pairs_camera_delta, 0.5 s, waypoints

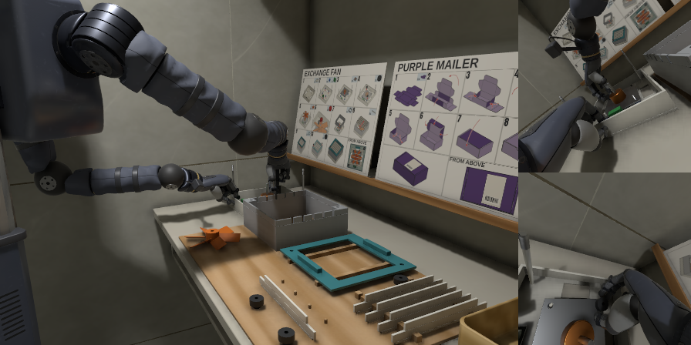R 49 62 1321, 3 99 13, 7 -13 99, 28, tips 14 25 125, 24 68 125, 6 68 126, -10 40 64, -22 39 58. L -83 98 1250, 44 77 46, -67 62 -39, 0, tips 13 -51 119, 16 -62 124, 7 -45 63, -10 -43 56, -22 -42 51. Base. Camera 1189, -3 -98 -22

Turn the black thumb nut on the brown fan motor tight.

R: position x=+2 y=+1 z=+2 rotation rx=-0.6 ry=-35.9 rz=-7.9 grip=-10 thumb thumb_x=+0 thumb_y=+4 thumb_z=-1 index index_x=+0 index_y=-4 index_z=+0 middle middle_x=+1 middle_y=-6 middle_z=-1 ring ring_x=+0 ring_y=+1 ring_z=+3 little little_x=+1 little_y=+0 little_z=+2 | L: position x=+1 y=+10 z=+3 rotation rx=+0.3 ry=-0.1 rz=+1.1 thumb thumb_x=+14 thumb_y=-30 thumb_z=-21 index index_x=+15 index_y=+53 index_z=-42 middle middle_x=+0 middle_y=+0 middle_z=+0 ring ring_x=+0 ring_y=+0 ring_z=+0 little little_x=+0 little_y=+0 little_z=+0 | base forward=+0 left=+0 turn_left=-0.1
